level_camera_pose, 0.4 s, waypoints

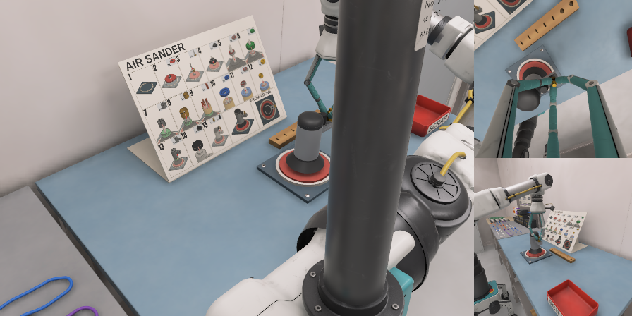R 214 563 888, 3 100 -2, 94 -3 -33, 8, tips 0 -8 199, 10 7 199, -9 6 199. Base. Camera 705, -1 62 79, 100 1 0
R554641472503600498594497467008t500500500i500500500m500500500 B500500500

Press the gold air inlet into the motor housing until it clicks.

R553639472503600498594497467000t500505499i491494497m508495497
